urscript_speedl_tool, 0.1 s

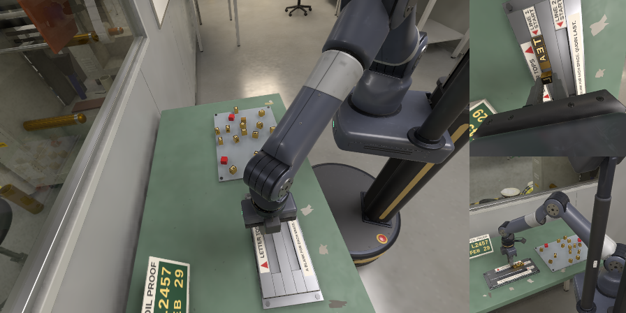R 31 536 226, 2 100 0, 99 -2 13, 20. Base. Camera 594, -7 75 66, 100 10 0

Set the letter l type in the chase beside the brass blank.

speedl(in_tool([-0.001, 0.004, 0.010, 0.00, 0.00, 0.00]), a=5)
rq_move(255)
set_base([0.000, 0.000, 0.00])
